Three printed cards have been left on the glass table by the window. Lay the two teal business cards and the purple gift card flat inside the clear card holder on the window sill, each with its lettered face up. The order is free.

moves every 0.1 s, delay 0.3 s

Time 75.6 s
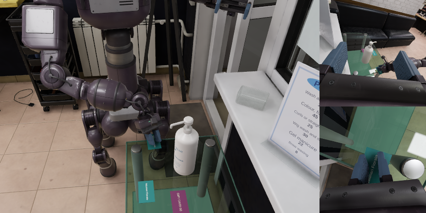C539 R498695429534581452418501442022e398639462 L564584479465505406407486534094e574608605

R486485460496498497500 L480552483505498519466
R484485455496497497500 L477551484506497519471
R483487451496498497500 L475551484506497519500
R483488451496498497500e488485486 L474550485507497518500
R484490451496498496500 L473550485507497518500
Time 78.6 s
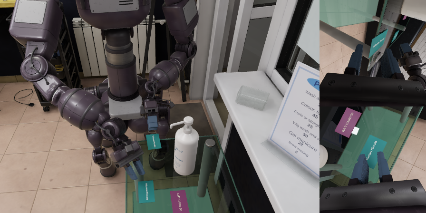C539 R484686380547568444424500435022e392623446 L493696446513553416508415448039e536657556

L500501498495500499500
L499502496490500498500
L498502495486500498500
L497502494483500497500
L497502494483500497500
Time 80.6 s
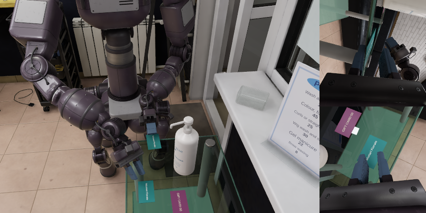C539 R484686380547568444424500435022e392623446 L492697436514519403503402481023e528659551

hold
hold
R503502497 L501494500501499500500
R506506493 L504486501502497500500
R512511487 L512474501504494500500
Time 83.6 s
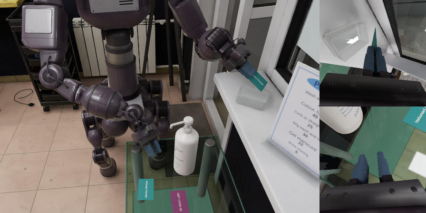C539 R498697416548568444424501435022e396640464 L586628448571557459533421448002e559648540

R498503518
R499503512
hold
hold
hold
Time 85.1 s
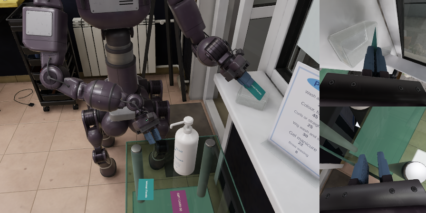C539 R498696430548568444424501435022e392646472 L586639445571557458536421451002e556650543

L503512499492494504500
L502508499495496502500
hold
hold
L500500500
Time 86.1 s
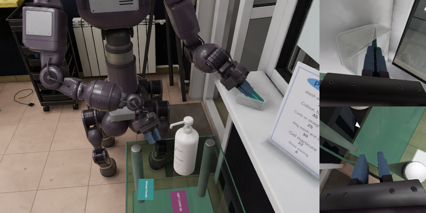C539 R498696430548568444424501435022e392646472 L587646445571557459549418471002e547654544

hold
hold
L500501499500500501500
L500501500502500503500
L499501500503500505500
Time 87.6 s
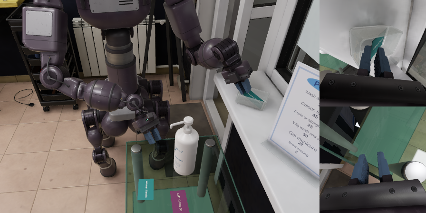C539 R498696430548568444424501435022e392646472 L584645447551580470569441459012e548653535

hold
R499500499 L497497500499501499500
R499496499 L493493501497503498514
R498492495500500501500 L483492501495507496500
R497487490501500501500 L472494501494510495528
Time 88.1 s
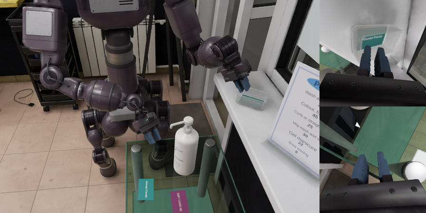C539 R498696430548568444424501435022e392646472 L583644447550581470570441459012e548653534

R494481478502500502500 L463500501493513493500
R492475467503500502500 L459506500492514492500
R490470459503500503500 L459511499491515492500
R489467457504500503500 L459514499491515492500
R488466455504500503500e495472470 L460517500491515492500e484503535
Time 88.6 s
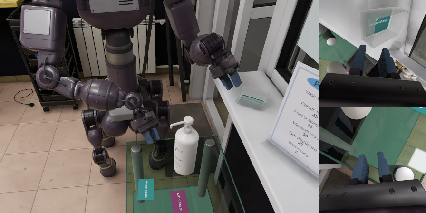C539 R495689422546571446424500435022e390640464 L568642448551571452555430455040e544655545

R487466455504500503500e496472472 L460519500491515492500
R487466455504500503500e498470473 L461520499491515492500
R488465455504501503500e499468474 L463520499491514493500
R489468458504501503500e501470477 L465520500491513493500
R490472463504500503500e502474481 L469518501492512494500
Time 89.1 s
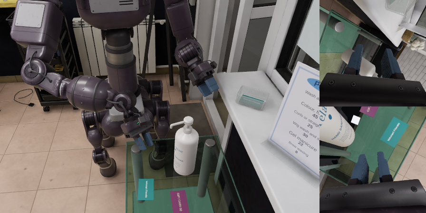C539 R489672399542577451424500435022e388626449 L547651448545554429531416456040e537656562

R492479472 L478514500495510496500
R495488483501500501500 L487508500497506497500
R498495493 L494504500
hold
R500500500
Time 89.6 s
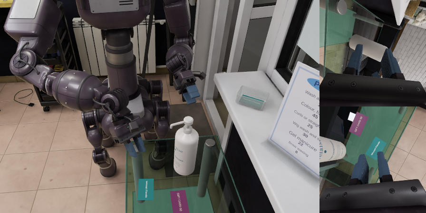C539 R485660383538581455424500435022e388615441 L534658448535542416517409462040e534655571

hold
hold
hold
R500504500 L500503500
R500512501501500500500e499503493 L500510501e502505501
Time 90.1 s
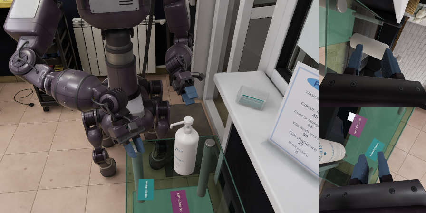C539 R484659382538581455423500436022e388614440 L533659448535541416515409462040e533655571

R500522501502500501500e496510486 L500520501501500501500e502513501
R500530500e494518482 L500527501502500501500e501518501
R500533500501500500500e495522483 L500530500e499519502
R500528501e495522484 L500527501e498517502
R500524501e495522485 L500524501500500500500e498517501
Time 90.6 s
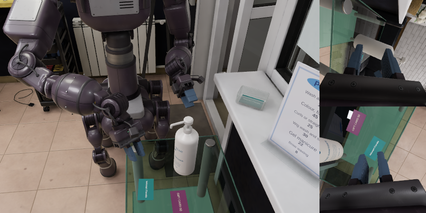C539 R484666383537582456424501436022e388616438 L533665448534542416516409461040e534657572

R501521499e495522484 L500521500e499516501
R500522500e495523484 L500521500e498516501
R500519500e495522483 L500520500e497516501
R500518499e495522482 L500519499e497516500
R501516498e495520481 L500517498499500499500e497516500
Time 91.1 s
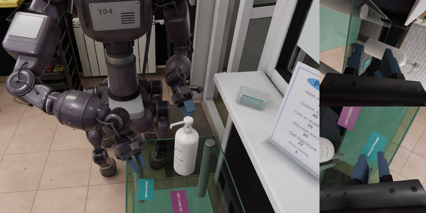C539 R484680383538582457424501436022e385627430 L533678449534543417516410460040e533666573

R501511498499500500500e495518480 L500513498e497516500
R501501497498500500500e495511480 L500505498498500500500e497513500
R500495498498500500500e497501487 L500498498498500500500e498507500
R501495499 Le499502500
hold
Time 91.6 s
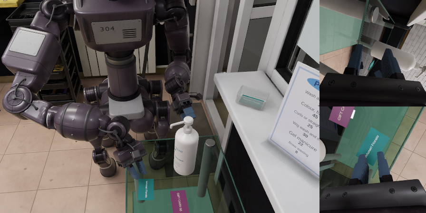C539 R484688382538582456423501436022e382638420 L533687448535542416516409461040e532674573

hold
hold
R502504497
R505507493
R511516486
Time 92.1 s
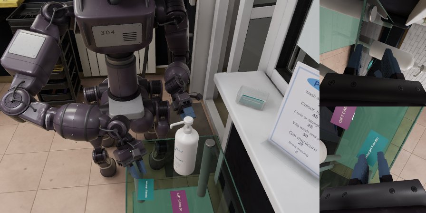C539 R485687382538581455423500436022e382638417 L533686448535541415516409462040e531676573

R514520482
R514521483
R511519486
R507517492
R503514496
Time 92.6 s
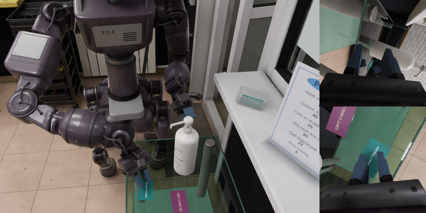C539 R489693376538581455424500436022e387640417 L533686448535541416516409462040e531676573

R500510500
R499510501
R499511503
R500511506
R501511512
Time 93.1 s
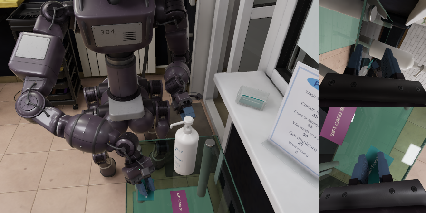C539 R492698373538580455424500435021e393642418 L533686448535541415516409462040e531676573

R502511518
R502511525
R503511530
R504512534
R504512536
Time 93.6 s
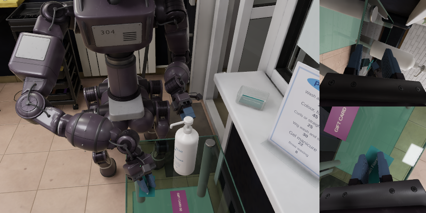C539 R493698377539580455423501436021e392643418 L533686448535541416516409462040e531676573

R504512538
R504512538
R504512538
R503513538
R502513538
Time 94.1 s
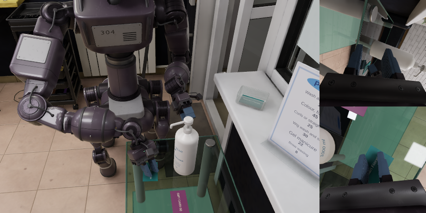C539 R495697393539580454423501436021e391647421 L533686448535541416516409462040e531676573

R502513537e504516513
R501513538e504517514
R500513539
R499513537
R498514534
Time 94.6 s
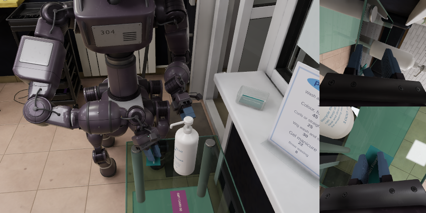C539 R497697411539580454423501436021e392653425 L533686448535541416516409462040e531676573

R498514528
R498514523501499503500
R498514517
R498514512
hold
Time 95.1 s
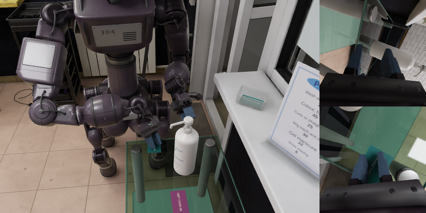C539 R498697426540580454423502436021e393658430 L533686448535541416516409462040e531676573

hold
hold
R498506503
R498498502
R497492499
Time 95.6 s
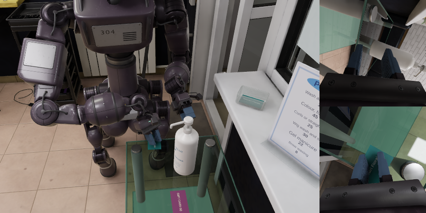C539 R498697429540580454424501435021e394659431 L533686448535541416516409462040e531676573

R497486493500499500500
R493483481499497500500
R489482467500496500500 L500503501
R488481455500495499500 L496505501501501500500
R490482449500494499500 L489508502501503500500
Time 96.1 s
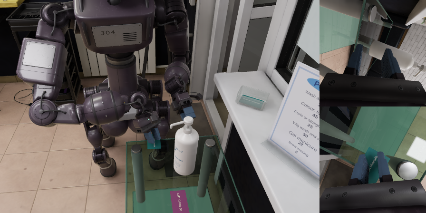C539 R496692427539580455425500434022e393656427 L533686448535540415516409463040e531676573

R493484446500494499500 L479514503502506501500
R497487444500494499500e491477487 L469519504504508501500
R504491444500494499500 L460520503505509501500
R511495444499494499500 L453520501505511501500
R520500446499495499500 L449516497505512501500
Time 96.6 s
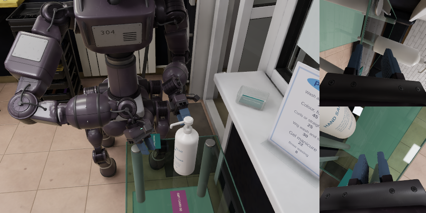C539 R491684404544580459431500427022e385644420 L527689449530542414514409460040e530676574

R527506451499495499500 L449511495505512502500
R533511460500495499500 L453503491504510502500
R534514469500495499500 L461499490504509501500
R528513480500496499500 L473497491503507501500
R519511489 L484497494502504501500
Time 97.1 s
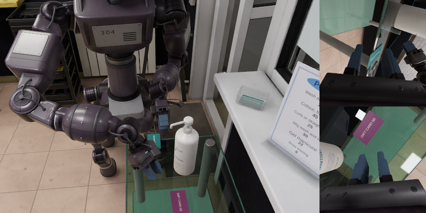C539 R500683376549579462439500421022e392635414 L502697448512550414507413451040e527678570

R509507497499499500500 L493498498501502500500
hold
L500501500
hold
R500502500
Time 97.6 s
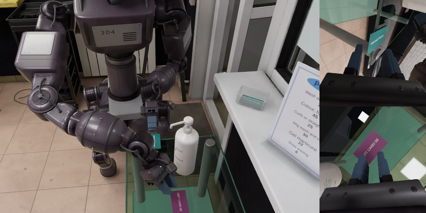C539 R511687368551578464443500418022e407634414 L492695445505553415503415447040e525682563

hold
L501501500499500500500
L501502500497500500500
L501503499493500500500
L501503497488500500500
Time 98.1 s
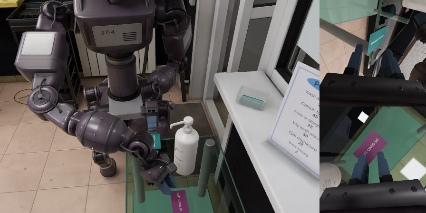C539 R511687368551578464443500418022e407634414 L492695445505553415503415447040e526682563

L502503496484500499500
L502503497482500499500
L501503496483500499500
L501503493487500499500
L501503490492501500500
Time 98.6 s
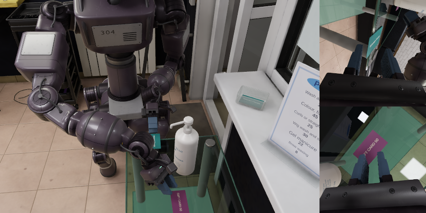C539 R511687368551578464443500418022e407634414 L493696443505536407502407464040e523680567

L501502487496501500500
L501501488
L500500490
L500500495
hold
